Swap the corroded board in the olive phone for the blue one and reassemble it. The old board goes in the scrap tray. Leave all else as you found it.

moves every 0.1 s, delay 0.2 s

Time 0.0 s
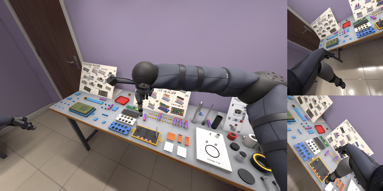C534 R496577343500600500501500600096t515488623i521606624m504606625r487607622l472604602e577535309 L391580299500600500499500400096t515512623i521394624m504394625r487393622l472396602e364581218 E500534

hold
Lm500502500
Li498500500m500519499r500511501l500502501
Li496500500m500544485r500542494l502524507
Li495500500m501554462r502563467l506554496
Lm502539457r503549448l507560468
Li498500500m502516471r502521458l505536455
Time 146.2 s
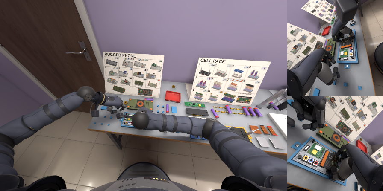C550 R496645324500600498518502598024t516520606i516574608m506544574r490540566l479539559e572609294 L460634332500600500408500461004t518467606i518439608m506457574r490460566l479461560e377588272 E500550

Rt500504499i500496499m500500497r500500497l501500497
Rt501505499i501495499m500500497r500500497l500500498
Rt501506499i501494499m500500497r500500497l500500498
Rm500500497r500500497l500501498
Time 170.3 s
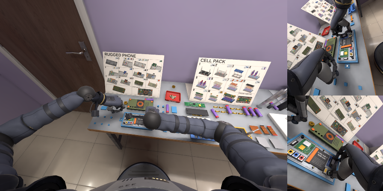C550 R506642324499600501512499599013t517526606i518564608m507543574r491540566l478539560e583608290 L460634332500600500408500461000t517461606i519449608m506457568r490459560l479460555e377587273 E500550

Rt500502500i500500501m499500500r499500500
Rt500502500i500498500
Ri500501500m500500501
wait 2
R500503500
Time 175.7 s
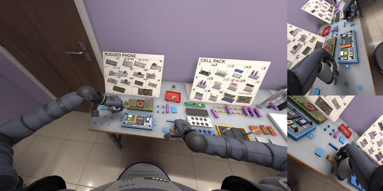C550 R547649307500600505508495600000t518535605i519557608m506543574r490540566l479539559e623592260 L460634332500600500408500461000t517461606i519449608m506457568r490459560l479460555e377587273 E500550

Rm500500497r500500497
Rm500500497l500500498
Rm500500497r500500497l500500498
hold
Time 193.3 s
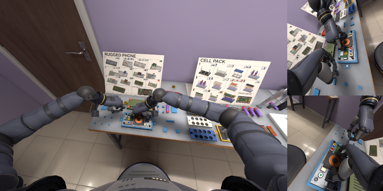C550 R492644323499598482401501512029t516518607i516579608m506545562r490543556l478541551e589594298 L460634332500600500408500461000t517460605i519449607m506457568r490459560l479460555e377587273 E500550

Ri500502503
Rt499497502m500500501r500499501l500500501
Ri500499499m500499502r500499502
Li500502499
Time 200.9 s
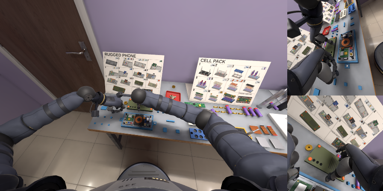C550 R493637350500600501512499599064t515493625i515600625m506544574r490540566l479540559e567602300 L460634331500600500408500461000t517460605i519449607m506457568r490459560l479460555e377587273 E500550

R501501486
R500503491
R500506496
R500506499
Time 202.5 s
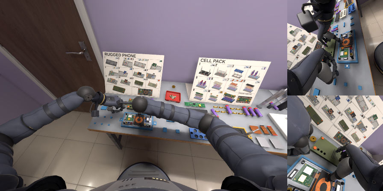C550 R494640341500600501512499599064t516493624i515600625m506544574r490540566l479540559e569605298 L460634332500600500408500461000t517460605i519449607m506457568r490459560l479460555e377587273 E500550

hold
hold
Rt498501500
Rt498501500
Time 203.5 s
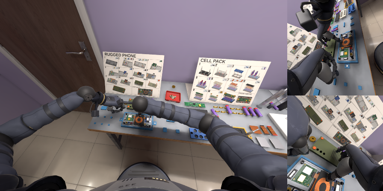C550 R495639341500600501512499599063t514494625i515600625m506544574r490540566l479540559e569604298 L460634332500600500408500461000t517460605i519449607m506457568r490459560l479460555e377587273 E500550

R497497520
R497500520
R498502516
R499503512
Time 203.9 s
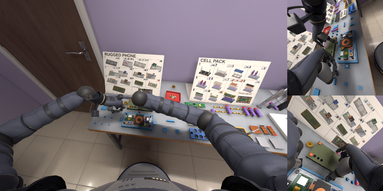C550 R494637348500600501512499599064t515493625i515600625m506544574r490540566l479540559e568602300 L460634332500600500408500461000t517460605i519449607m506457568r490459560l479460555e377587273 E500550

R500502506
hold
hold
hold
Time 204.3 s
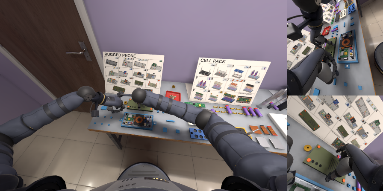C550 R493638353500600502512498599064t515493625i515600625m506544574r490540566l479540559e566601301 L460634332500600500408500461000t517460605i519449607m506457568r490459560l479460555e377587273 E500550

R500500500
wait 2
R500506500e501499500
R500512499500501500500e501502499
R500514499
R500513500
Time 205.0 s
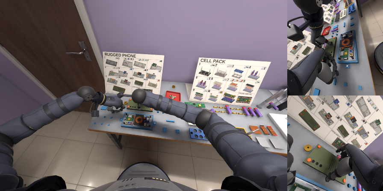C550 R493639353500600502512498599064t515493625i515600625m506544574r490540566l479540559e567601301 L460634332500600500408500461000t517460605i519449607m506457568r490459560l479460555e377587273 E500550

R500508500
R500505499
R500503499
hold
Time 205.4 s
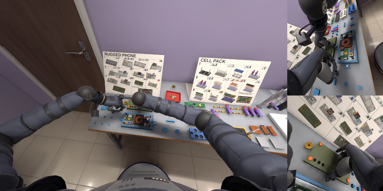C550 R493644353500600502513498599064t515493625i515600625m506544574r490540566l479540559e566603300 L460634332500600500408500461000t517460605i519449607m506457568r490459560l479460555e377587273 E500550

hold
Rt500503500i499494501
Rt500510499
Rt500510499i500495500
Rt500503500i500499500
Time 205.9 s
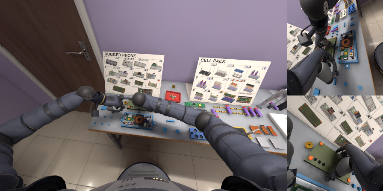C550 R493644352500600502513498599062t515494625i515599625m506544574r490540566l479540559e566603300 L460634332500600500408500461000t517460605i519449607m506457568r490459560l479460555e377587273 E500550

Rt500502501i500494501
Rt500509502i500486502m500500497r500500498l500500498
Rt501516502i501482502r500500497
Rt501517501m500500497r500500497l500500497
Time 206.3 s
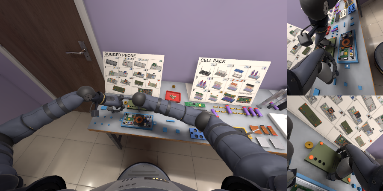C550 R493644352500600502513498599056t515499624i515596626m506544574r490540566l479540559e566603300 L460634332500600500408500461000t517460605i519449607m506457568r490459560l479460555e377587273 E500550

Rt501518501i501484501m500500497r500500497
Rm500500497r500500497l501501498
Rm500500497r500500497l501501498
R500499500m500500497r500500497l500501498
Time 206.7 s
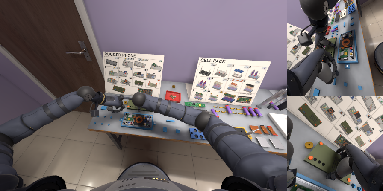C550 R493644352500600502513498599054t515500625i515593626m506544570r490540562l479540556e566603300 L460634332500600500408500461000t517460605i519449607m506457568r490459560l479460555e377587273 E500550

R500496500
R500492500m500500497r500501498l500500498
R500487498
R499482494m500501498l500501498
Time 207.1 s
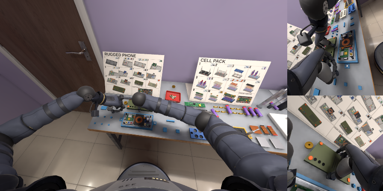C550 R493644352500600502513498599054t515500625i515593626m506544566r491540559l479541554e566603300 L460634332500600500408500461000t517460605i519449607m506457568r490459560l479460555e377587273 E500550

R498481483r499501499
R496484469e501501498
R495491459e500505495
R494496456t500517500m500500499r500502499e498509493
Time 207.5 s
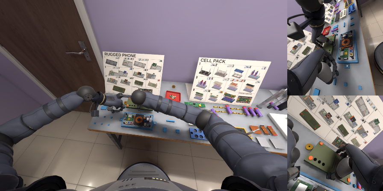C550 R493637349500600502512498599054t515500625i515593626m506545563r490541557l478542551e567602300 L460634331500600500408500461000t517460605i519449607m506457568r490459560l479460555e377587273 E500550

R495500459e496511492
R495501466e496509493
R496503474
R497503481
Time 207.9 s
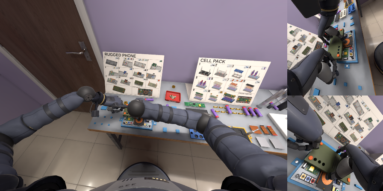C550 R490635332500600502513498599054t515500625i515593626m506545563r490543556l478542551e566605298 L460634332500600500408500461000t517460605i519449607m506457568r490459560l479460555e377587273 E500550

R499506488 Li500503500
R500507494
R500505499 Li501502499
R500502500
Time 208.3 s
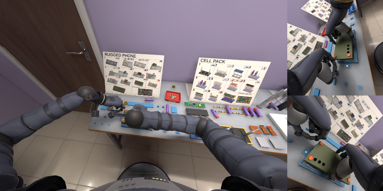C550 R489637323500600502513498599054t515500625i515593626m506545562r490543556l478542551e565608295 L460634332500600500408500461000t517460605i519449608m506457568r490459560l479460555e377587273 E500550

hold
hold
hold
R500503500501500499500
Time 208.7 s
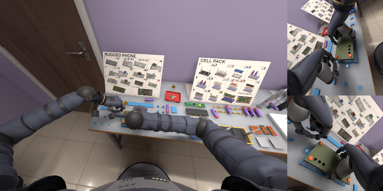C550 R489638323500600502513498599054t515500625i515593626m506545562r490543556l478542551e565609295 L460635332500600500408500461000t517460606i520449608m506457568r490459560l479460555e377587273 E500550

R501506500
R501506500
R501504500
R500503500
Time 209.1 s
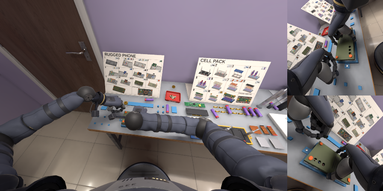C550 R489639323501600502512497599054t515500625i515593626m506545562r490543556l478542551e565609295 L460635332500600500408500461000t517460606i520449608m506457568r490459560l479460555e377587273 E500550

hold
R500501500
hold
R500500500
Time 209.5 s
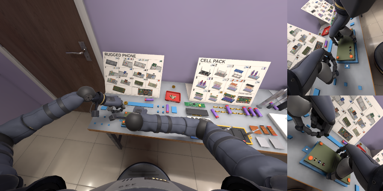C550 R489641323501600502512497599054t515500625i515593626m506545562r490543556l478542551e565610294 L460634332500600500408500461000t517460606i520449608m506457568r490459560l479460555e377587273 E500550

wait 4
R500500500 Li500501499
hold
R500501500t501514501i500488501
Rt500505501i500496501
Rt500499500i500501500
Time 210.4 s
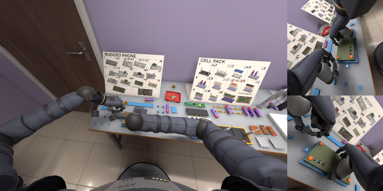C550 R489641323501600503512497599054t515500625i515593626m506545562r490543556l478542551e565610294 L460634332500600500408500461000t517460605i520449607m506457568r490459560l479460555e377587273 E500550

Rt500498500i500502500
Rt500497500i500503500
Rt500496500i500503500
Rt500496500m500500501r500499501l500500501
Ri500502500m500499505r500498504l501498503
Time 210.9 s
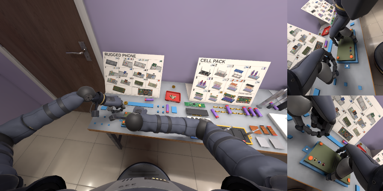C550 R489641323501600503512497599060t515496625i515597626m506545562r490543556l478542551e565610294 L460634332500600500408500461000t517460605i520449607m506457568r490459560l479460555e377587273 E500550

Rt500499500i500502500m500498507r500499503l500499503
Ri500503499m500498508r500499506l500498505
Rm500500506l500499503
Rm500501504r500500504l500500503
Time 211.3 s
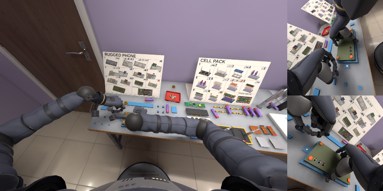C550 R489641323501600503513497599064t515492624i515599626m506543568r490541559l478541554e565610294 L460635332500600500408500461000t517460605i520449607m506457568r490459560l479460555e377587273 E500550

Rr500500502l501500502
R500499500t500499500m500500501r500500502 Li500502499
R500495500
R500490500r500499501l500500501
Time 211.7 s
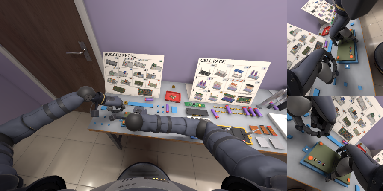C550 R489641323501600503513497599065t515492624i515601625m506544573r490541564l478540558e565610294 L460634332500600500408500461000t517460605i520449607m506457568r490459560l479460555e377587273 E500550

R500486500
R502485499500499500500t500504500i500495500
R513487497500494500500t500511500i500487498e517492504
R525491496500488500500t500511498i500487495e537490501 L502500500
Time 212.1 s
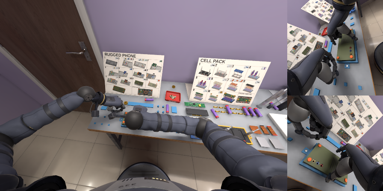C550 R489637323501600503512497599065t515492624i515601625m506544574r490540566l479539559e564609295 L460635332500600500408500461000t517460605i520449607m506457568r490459560l479460555e377587273 E500550

R531494495499484500500t500510494i500487486e546489497 L510501497500498500500
R530497495499482500500t500511488i501489485e548488493 L521503494500495501500
R528498495499482500500t501511485i502490489e547486490 L532505491500491501500
R526498495499482500500t502512488i502490496e545484487 L540506490500487500500
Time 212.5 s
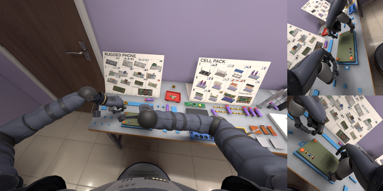C550 R499633321501600502494498600041t515507621i515581615m506544574r490540566l478539559e577605295 L462635331500600500409500459000t517460605i520449607m506457568r490459560l479460555e377587273 E500550

R525499495499482500500t501512494i501491499e544482485 L541506489501486500500
R526499495499482500500t501509498i502488500e543480483 L537506490501487500500
R527499495499483501500t501510499i501495500e543478480 L530505492500490500500
R528499495499483501500i501495500e542475478 L523504493500493500500
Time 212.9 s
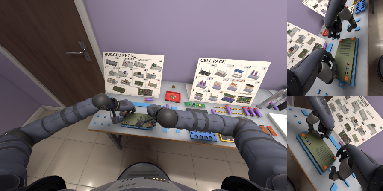C550 R510633319501600501468499595019t517522607i517569608m506544574r490540566l478539559e596599290 L479638326500600500417500444000t517460605i520449607m506457568r490459560l479460555e386596278 E500550

R530498494499484500500i500496500 L517502495500496500500
R529498494500486500500t500499500i500498499 L512501497500497500500
R518499497500491501500t499498499i500495498m500500499r500500499l500500499 L506501498
R507500499t500503500i500499500m500500501r500500501l500499500
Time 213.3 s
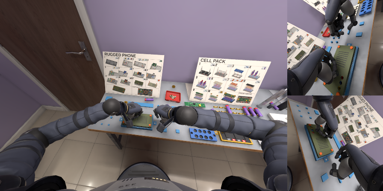C550 R523632316500600500446500584007t518530606i518561608m506543574r490540566l478539559e614588281 L488639324500600500423500436000t517460605i520449607m506457568r490459560l479460555e394603280 E500550

Rr500500501
L499500501
Rt500500499i500499499m500500499r500500499l501500500
Rt500501500i500501500m499500500r500501500
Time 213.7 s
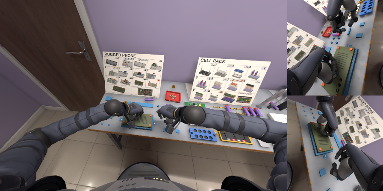C550 R526631316499600500441499581005t517532606i518560608m507543574r490540566l478539559e620584276 L489639324500600500424500436000t517460605i520449607m506457568r490459560l479460555e396604281 E500550

Rt500501499i500498499
Rt501503499i501496499m500500498r500501498l500501498
Rt500500501i500501501m501500500r499500500l500500501
Rm500500501r500499500l500500501 L500503500
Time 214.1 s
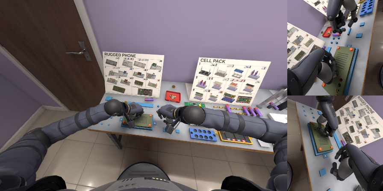C550 R526632316499600500441499581003t517533606i518560607m506543574r490540566l479539559e619584276 L489639324500600500424500436000t517460605i520449607m506457568r490459560l479460555e396604281 E500550

L500506500
L500508499
L500508499
L500507500
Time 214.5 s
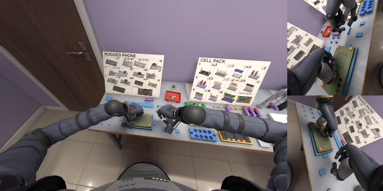C550 R526632316499600500441499581004t518533607i518561608m506543574r490540566l479539560e619584276 L489640324500600500424500436000t517460605i520449607m506457568r490459560l479460555e396604281 E500550

L500507500
L499507500
L499510499t500499499i500501500
L499512499t501496499i501502500
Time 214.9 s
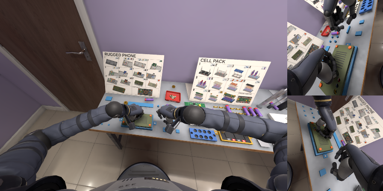C550 R526632316499600500441499581004t518533607i518561608m506543574r490540566l479539560e619584276 L489643324500600500423500436000t517461605i520450606m506457568r490459560l479460555e396605280 E500550

L499514499t501494498i501504499m500499498r500499498l500499499
L499515499m500500497l500499498
L498514498r500499497
Li499505500m500500497l500499498
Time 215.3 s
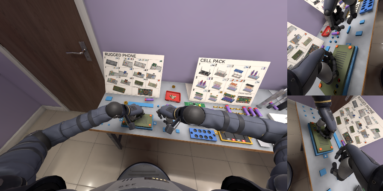C549 R526632316499600500441499581004t518533607i518561608m506543574r490540566l479539560e620584277 L489643325501600501424502436000t518460604i521450605m506456567r490459559l479459554e396605280 E500550

hold
R499501502t500505500i500495500 L498511498m500499498r500499498
R494503507 L497504500499500502500t501493499l500500499
R487505512i501494500 L495494501
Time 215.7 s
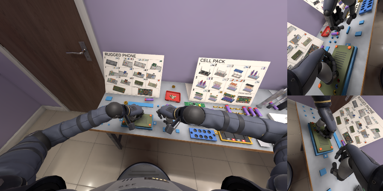C549 R526632316499600501441499581004t518533607i518561608m506543574r490540566l479539560e619584277 L489643325502600501423502436000t517461604i520450605m506456564r490458557l478458552e396606280 E500550

R480507517i501494499 L484486508i501505498
R476509520500500499500i501495499 L472481515
R479508516t500501499 L472488514t501493497m500499500
R489503508t500504499 L485496508
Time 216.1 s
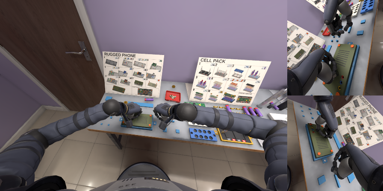C550 R520634321499600500441500581000t518538607i519553608m506543574r490540566l479539560e614587280 L485639326500600500423500436000t517460606i520450607m506456563r490457556l478458551e394603279 E500550

hold
R502500500t500500499
Rt500501499i500497499m500500498r500501499l500500499 Lt501497498i500503498m500500499r499499499l500499499
Rm500500497r500500498l500500498 Lt501498499i500501499m500501501r499500501l501500501
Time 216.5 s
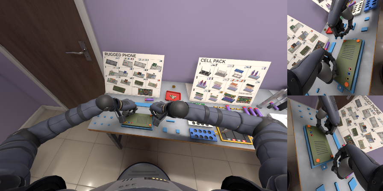C550 R516636324500600500441500581000t518540607i520552608m506543574r490540566l479539560e609590285 L479637329500600500423500436000t517460606i520450607m506455563r490457556l478458551e389599279 E500550

Rm500500497r500500497l500500497 L499500500t501499499m500501503r500501503l501501502
R495502503m500500497r500500497 L492500504m500501504r500501504l501502503
R489504508t500503499l501501498 L483500509i500501499r500501503
R485507511m500501498r500501498 L478502512m500500502l500501502
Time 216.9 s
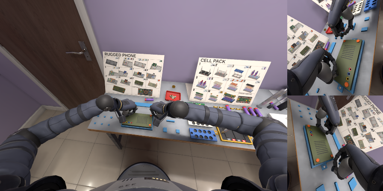C550 R516636324500600500441500581000t517539606i519551608m506543572r490540564l479539558e609590285 L479638329500600500423500436000t517460606i520449608m506456564r490458557l478458552e389599279 E500550

R486508511l500501499 L479505511
R491506507m500500499 L487505507m500500501r500500501
R497503502
L500500500
